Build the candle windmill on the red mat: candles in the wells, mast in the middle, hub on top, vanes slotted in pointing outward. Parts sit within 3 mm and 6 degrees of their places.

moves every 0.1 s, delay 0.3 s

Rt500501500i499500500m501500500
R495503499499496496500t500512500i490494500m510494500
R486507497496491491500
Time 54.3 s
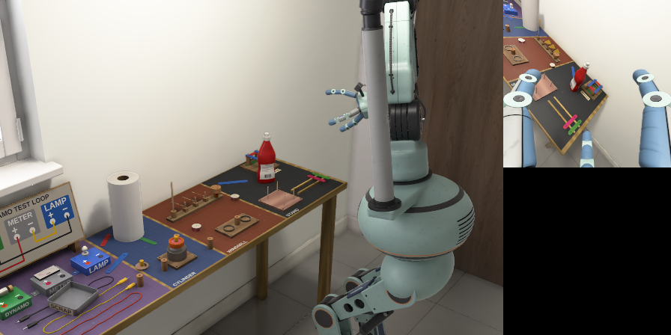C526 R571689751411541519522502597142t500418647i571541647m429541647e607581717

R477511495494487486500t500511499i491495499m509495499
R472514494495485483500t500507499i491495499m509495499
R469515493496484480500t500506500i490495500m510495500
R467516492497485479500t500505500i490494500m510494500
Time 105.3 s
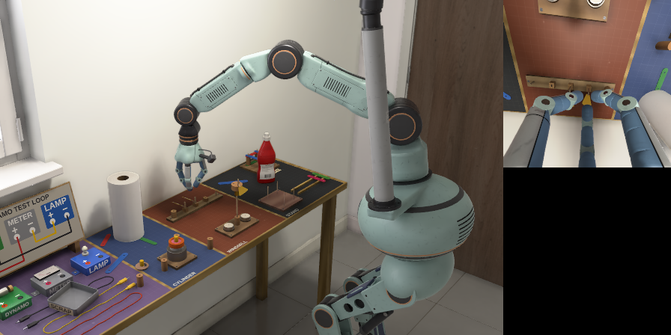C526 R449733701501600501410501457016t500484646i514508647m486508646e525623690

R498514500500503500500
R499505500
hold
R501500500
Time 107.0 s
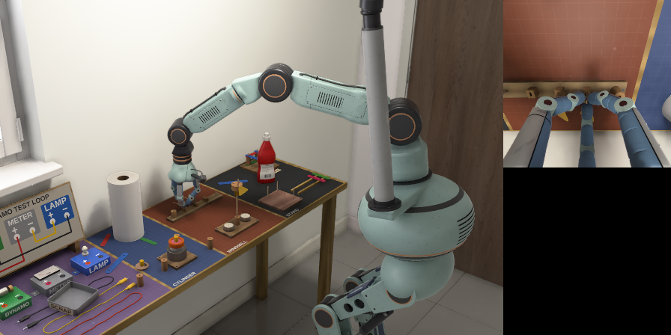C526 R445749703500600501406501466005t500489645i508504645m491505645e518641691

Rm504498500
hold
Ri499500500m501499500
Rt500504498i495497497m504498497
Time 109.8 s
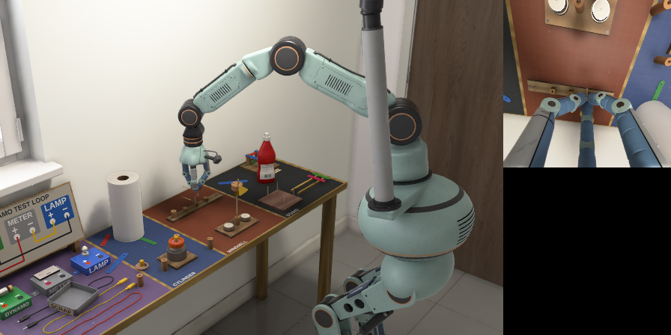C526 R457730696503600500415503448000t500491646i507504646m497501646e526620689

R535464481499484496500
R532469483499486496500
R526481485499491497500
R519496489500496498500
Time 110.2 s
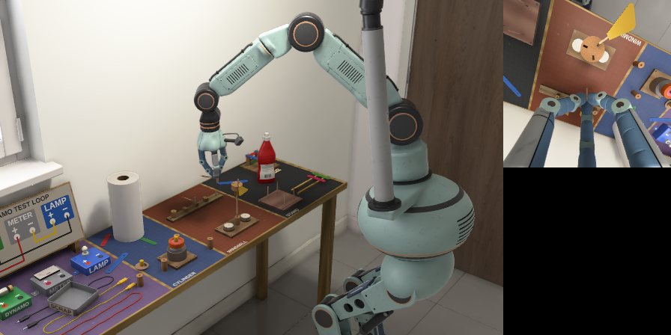C526 R473714688508600501430506429000t500491646i507504646m498501645e538602685

R510509494500498498500t500504498i496495497m502499499
R503515498t500503499i497496498m501500500
R501512500
hold
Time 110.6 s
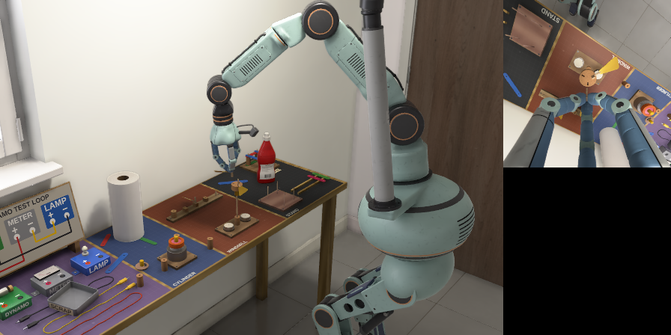C526 R483708682511599502439508422000t500491646i507504646m498501645e547593683

Rm501499499
hold
hold
hold
hold
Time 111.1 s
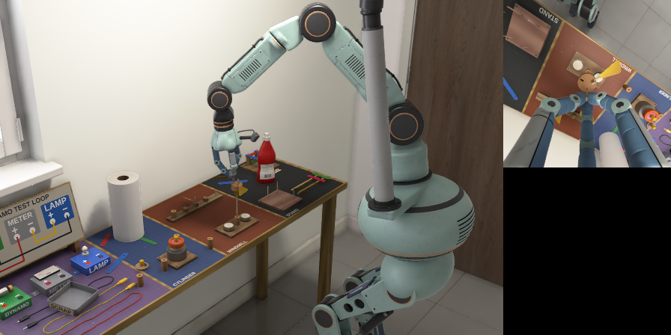C526 R484712682512599501439509421000t500491646i507504646m497502646e545595683

R499502500501501500500
R499504500501501499500
R499505500
R499504500
R499504501499500499500
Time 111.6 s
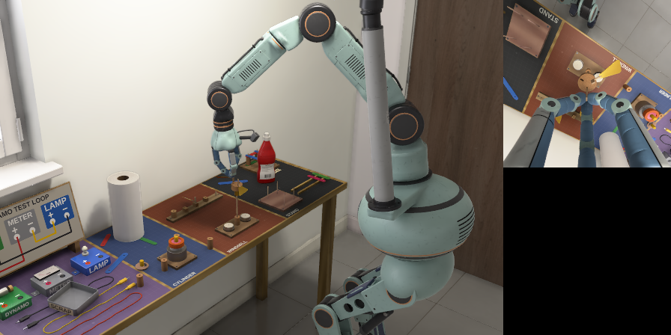C526 R484712682512599502439509422000t500491646i507504646m497501646e545595683

R499504502498500499500
R499504501498500499500
R500503500
R500502500
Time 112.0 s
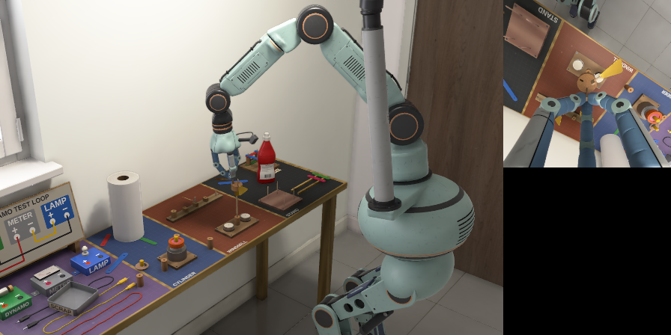C526 R483714682514599502439510422000t500491646i507504646m497501646e543596683

hold
R500501500
hold
Rt501504498i496496497m500499500
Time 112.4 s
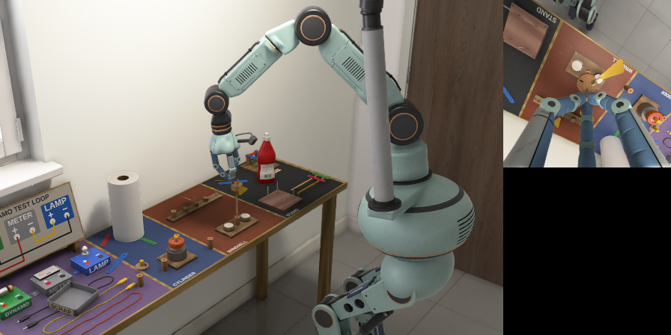C526 R483715682515599500439509422000t500491646i507504646m497501646e542597683

hold
hold
R502501499501500505500
R504501499503500509500
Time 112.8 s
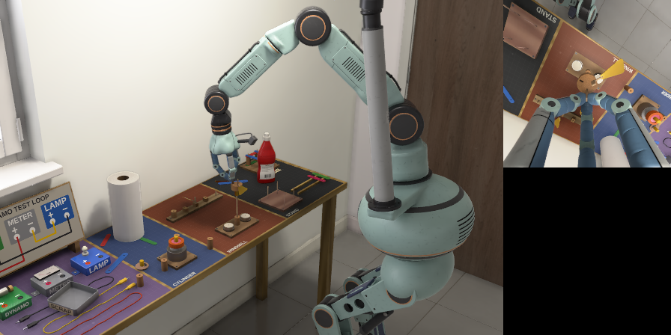C526 R483715682515599500439509422000t500491646i507504646m497501646e542598683

R504502499503500507500
R502503499502500504500
R500505500
R500506500
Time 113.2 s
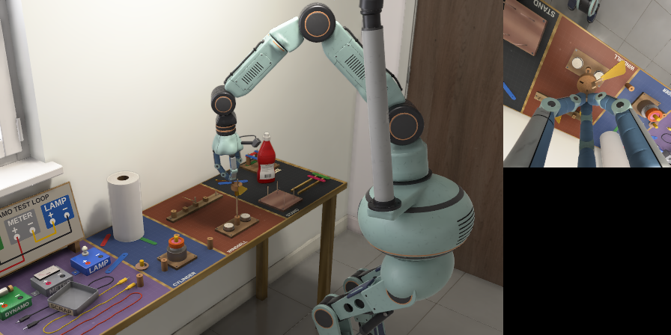C526 R484715682506600502438506422000t500491646i506504646m496501646e545595683

R500505501m502500499
Rt500504498i497495498
Rt500505497i496494497m503500499
hold
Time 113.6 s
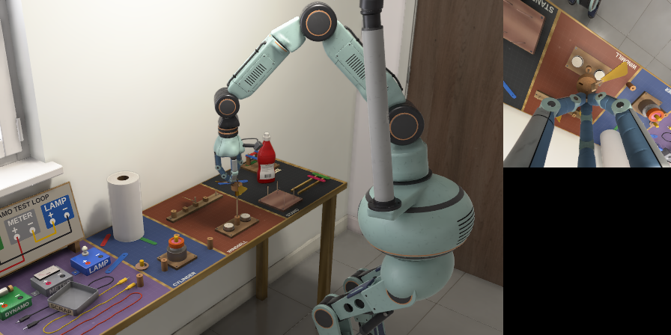C526 R484717682504600504438505422000t500491646i506504645m497501646e545594682

hold
R501501500500501500500
R500500500500501501500
R501499500499500503500
R501498501499500505500t500504498i497495498m502499499
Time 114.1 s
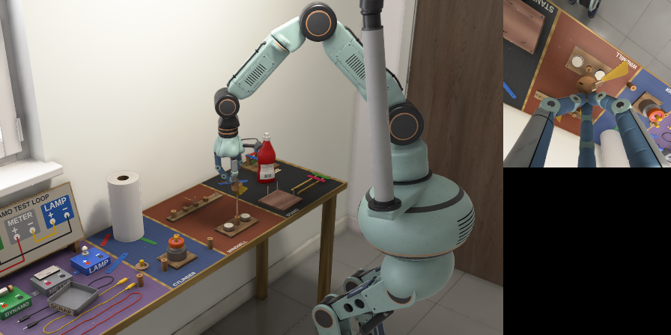C526 R484717682504600504438505422000t500491646i506504646m497501645e545594683

Rt500501499i499498499m501500499
R500499500t500499500i501501500m499500500
Rt500497500i503502500m497502500
Rt500495500i504503500m495503500
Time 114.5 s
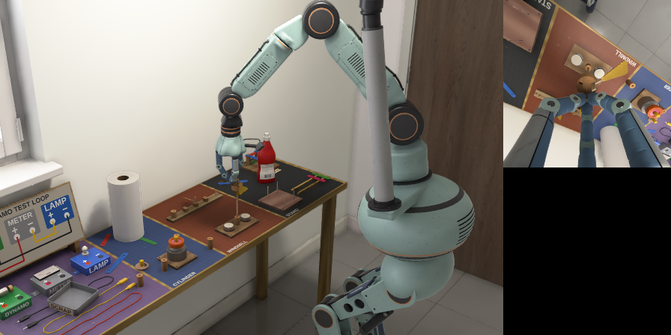C526 R484716682499600503437502422000t500491646i507504646m497501646e547593683

Rt500493500i506503500m491506500
Rt500497501m492505501
Rt500499501m494504501
R500499500i501501501
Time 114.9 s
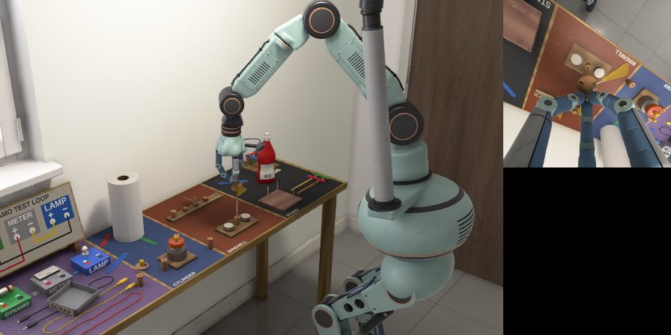C526 R484716682499600503437502422005t500487646i510506646m494503645e548592683

R500491500500502500500
R499482501500505500500
R492481507499506500500m499500500
R484486515499507500500
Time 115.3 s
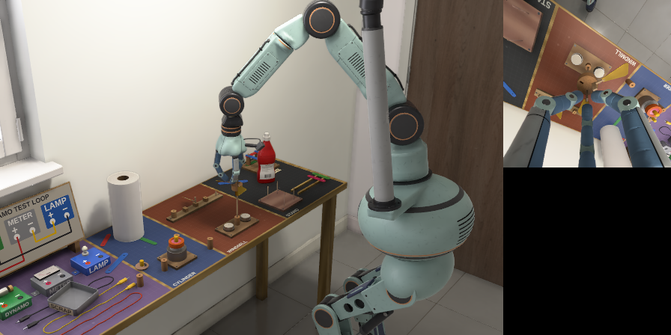C526 R484716682499600503437502422015t500484647i514508646m487507646e548592683

R475496524500509500500
R468505531500511500500
R465515533499511500500
R466523532499511500500
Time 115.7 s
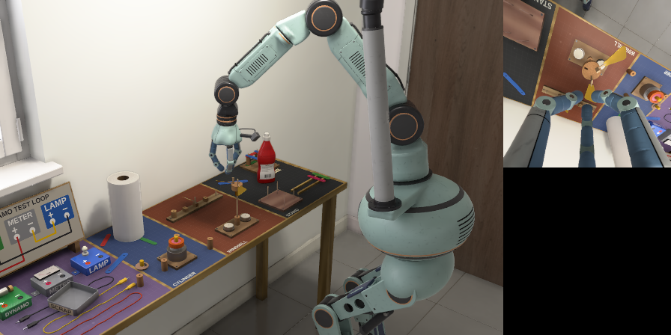C526 R480709687499600502429501429015t500484647i513508647m486508646e549591684

R469530529500512500500
R472536526500512500500
R474539524500512501500
R478539521500511501500
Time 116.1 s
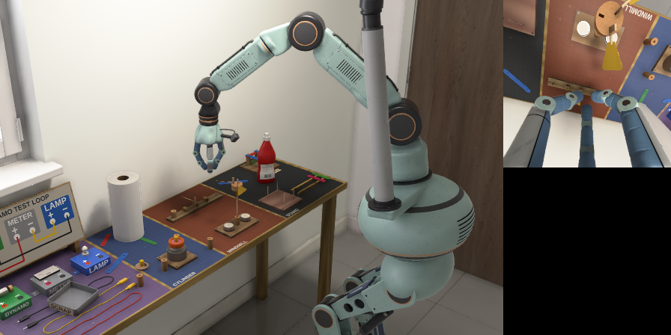C526 R465716701501600501419501442015t500484647i513508647m486508646e539603690

R483536516500510501500
R488533511500508501500
R493528505500506501500
R497523502500505500500
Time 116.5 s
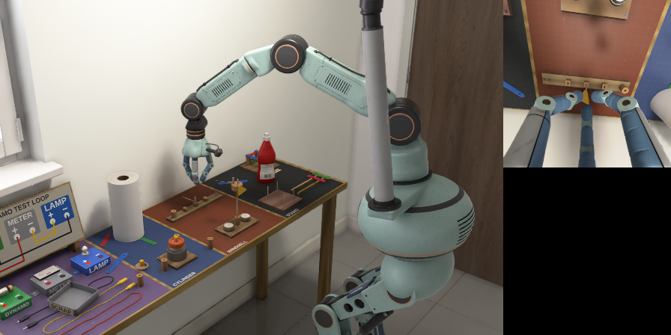C526 R455732710501600500410501457015t500484647i513508647m486508646e527620695

R499513501
hold
hold
hold
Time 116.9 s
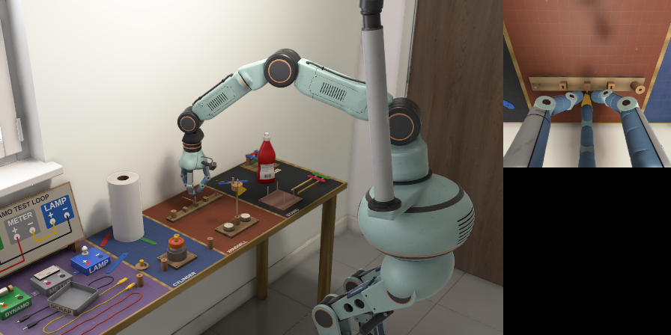C526 R452743713501600500406501465015t500484647i513508647m486508646e523632697

hold
R501506500t500501500i499499500
R501511499501501501500t500505498i495496497m505498498
R500513499t500501500i499499500m500501500
R500511500m501500500
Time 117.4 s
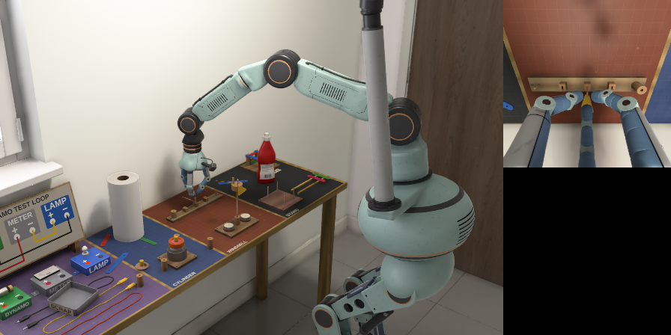C526 R452744713501600500406501465015t500484647i513508647m486508646e523632697

R500507500m499500501
R500503500
hold
Rt500505500i496498500m504498500
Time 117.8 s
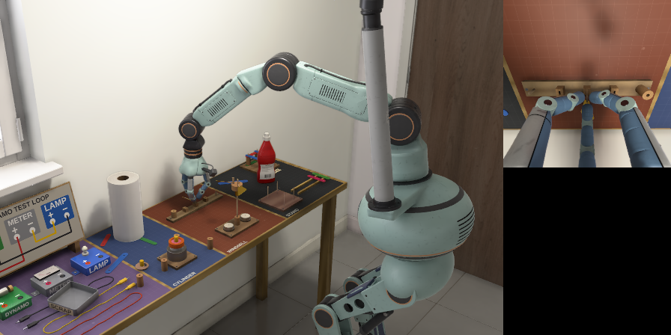C526 R453749712500600501406500466011t500487646i511506646m488507646e522634697

hold
Rt500505500i495497500m504498500
Rt500505500i495497500m504498500
Rt500505500i495497500m504498500
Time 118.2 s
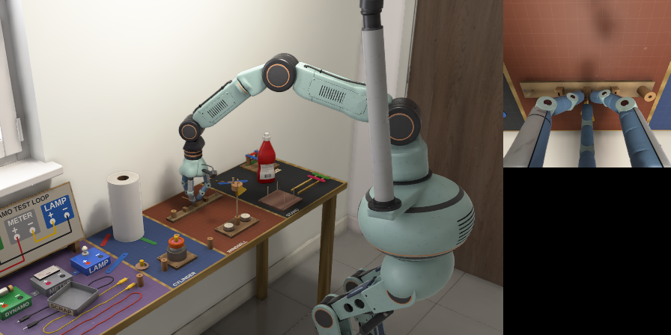C526 R453749712500600501406500466011t500487647i512507647m488507646e522635697

Rt500500499i500500499m504497500
Rt500503498i496497497m502499499
Rt500506497i492495495m505497497
R500499500t500507497m505497496
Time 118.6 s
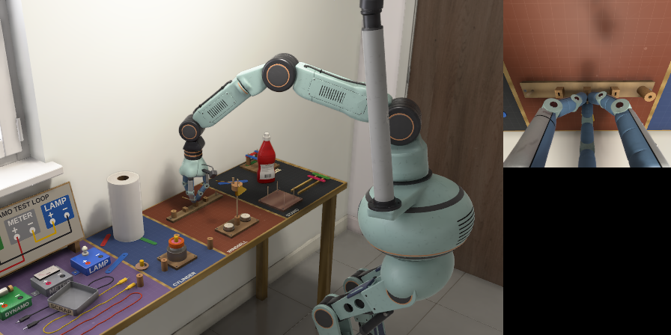C526 R453749712500600501406500466001t500492648i508505648m493505647e522635697

R500493500t500506498i493495497m503498498
R500487500
R500485500
R500486500
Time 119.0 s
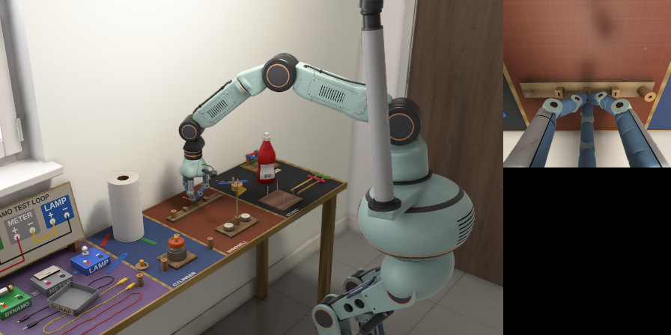C526 R453749712500600501406500466000t500492647i507505647m494503646e522635697

R500491500
hold
hold
hold
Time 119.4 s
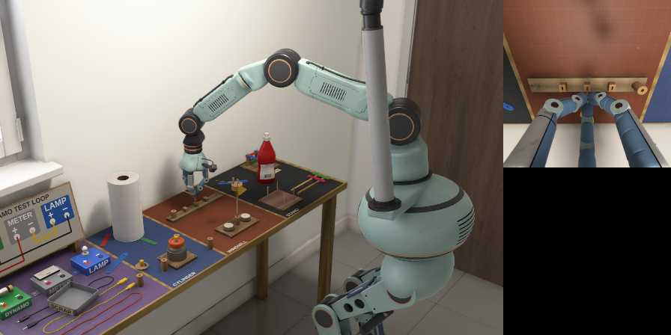C526 R453743712500600501406500466000t500493647i507505648m494504646e523631697

Rt500505497i494494496m503499498
hold
hold
R507492495499508500500
R514484490499517500500
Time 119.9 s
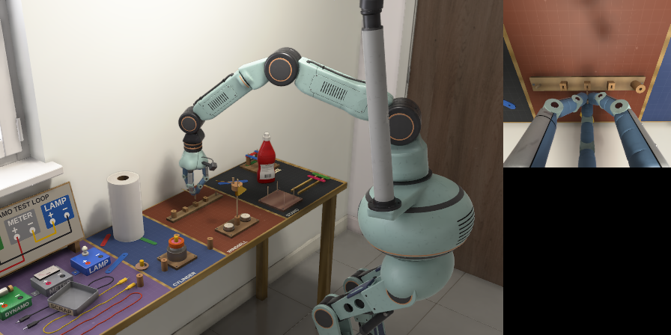C526 R453743712500600501406500466000t500493647i507505648m494504646e523631697

R519479486499523500500
R522477484498526500500
R523476484498527500500
R523476484498527500500i494493496
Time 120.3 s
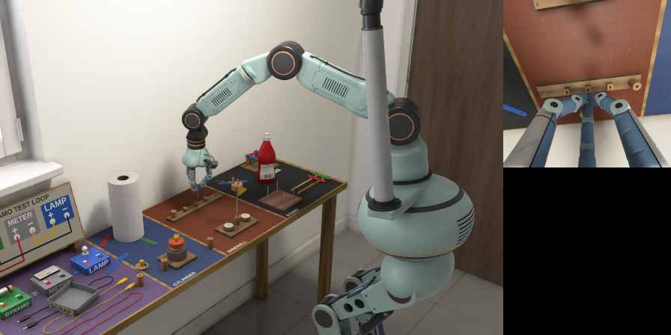C526 R457738710500600500402500482000t500492647i507505648m494504646e525625696

R523476484498527500500t500506497i494493495
R523476484498527499500t500505498m503499499
R523475483498527499500i494493496
R523476484498526499500t500506497
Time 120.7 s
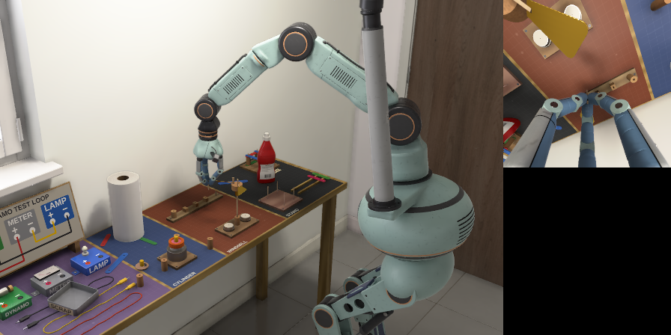C526 R466728702498600498402499522000t500492647i507505648m494504646e533611693

R523476484498527500500i494493496m504498498
R523476484498527500500t500507496i492492494
R523476484498527500500
R523477484498527499500t500506497i493493495m503498498
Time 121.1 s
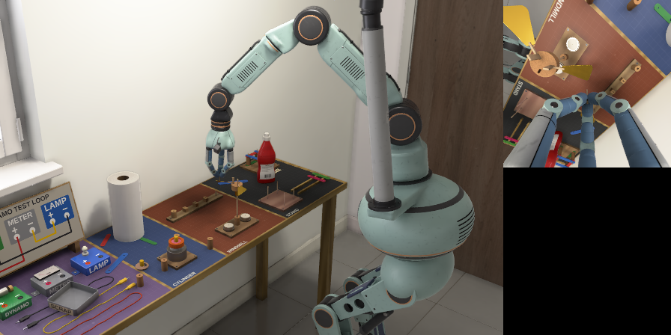C526 R476717695497600497419500559000t500492647i507504648m494504646e542599690

R523479483498527499500t500505498i494493496m502499499
R522483484498525500500
R515497489499517500500
R507513495500508499500
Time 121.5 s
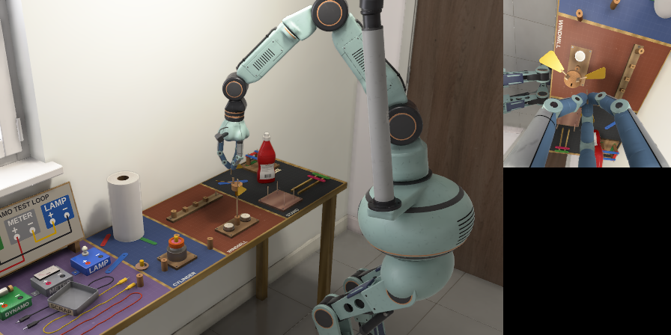C526 R486707688495600496449501586000t500492647i507504647m494504646e554588687

R502520499500503499500
R499518500
R500511500
hold
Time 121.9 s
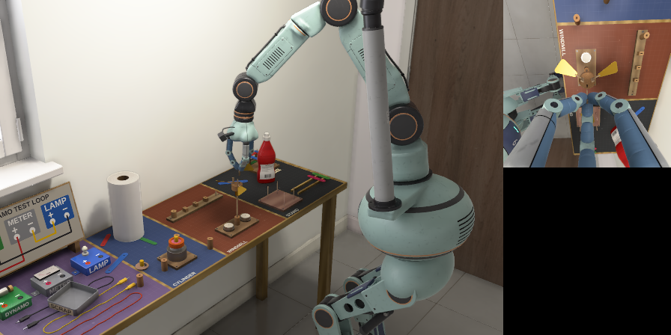C526 R492708684495600496468502595000t500492647i507504647m494504646e559584685

hold
hold
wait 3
R499502500501501499500
R499504500502502497500
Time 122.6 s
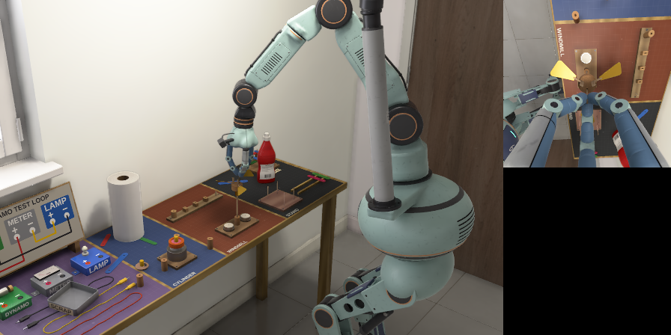C526 R492711684495600496469502595000t500492647i507504647m494504646e556586685

R500505500501502498500
R500504500
R501504501
R501504501
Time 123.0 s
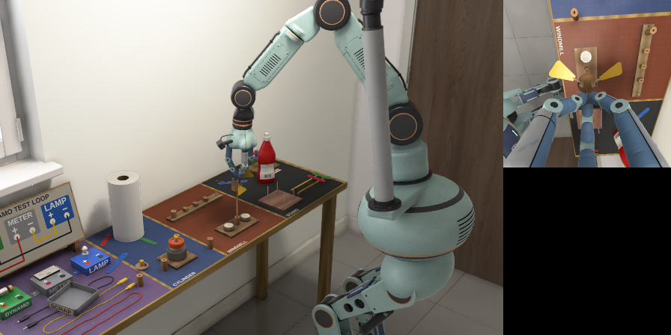C526 R492712684497600498471501596000t500492647i507504647m494504646e555587685

R500504501
R500503500
R500502500
hold
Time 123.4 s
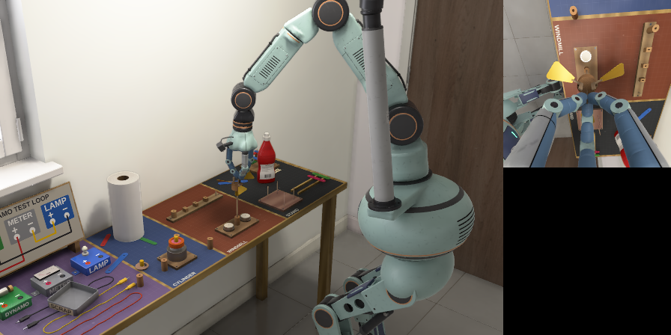C526 R492714684497600498471501596000t500492647i507504647m494504646e554588685

hold
hold
hold
R500502500499500501500
R499505500
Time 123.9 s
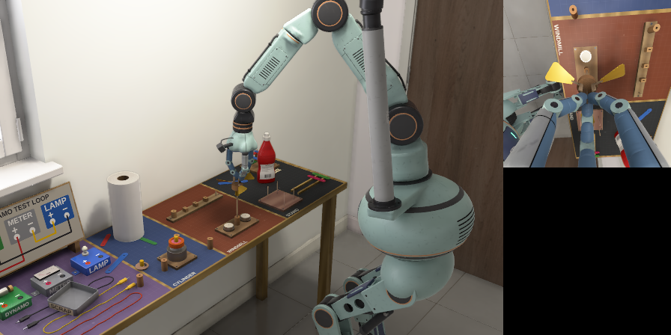C526 R492715685497600498471501596000t500492647i507504647m494504646e554588685

R499507500499501501500
R499507499
hold
Rt500507496m501499499
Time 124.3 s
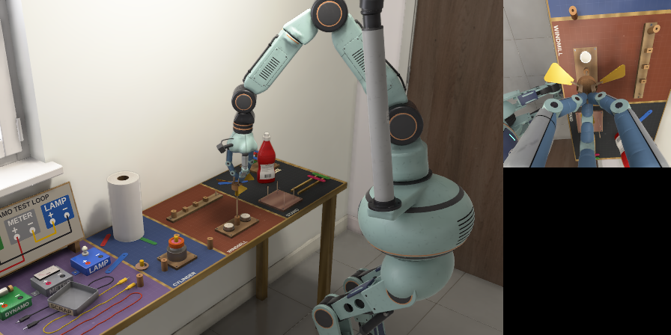C526 R492716685496600497471502596000t500492647i507504647m494504646e553588685

Ri493493495m502498499
Rt500508496i492492495
hold
hold
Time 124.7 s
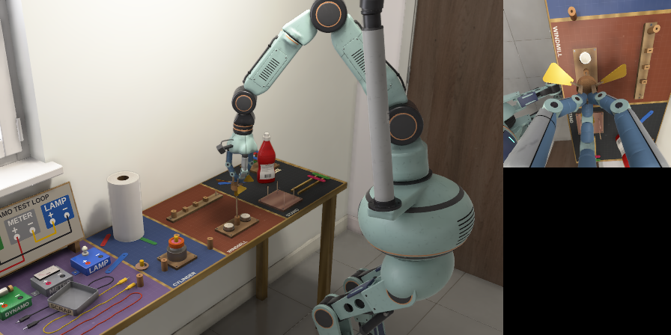C526 R492717684495600496472502596000t500493647i507504647m494504646e553589686

R500502500500499500500i492492494
R500500500501498499500
R500499499503497498500
R499499499505495498500t500506497i494494496m502499499
Rt500502499i498498499m501500499
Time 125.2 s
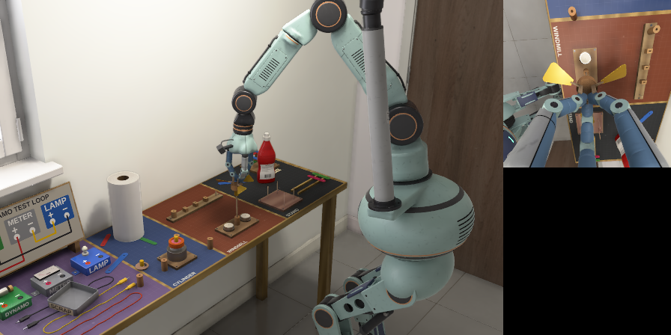C526 R492717685495600497471502596000t500493647i507504647m494503646e553589686

Rt500499500i501500500m499501500
Rt500497500i503501500m497502500
Rt500495500i504502500m495502500
Rt500492499i507504499m494503500
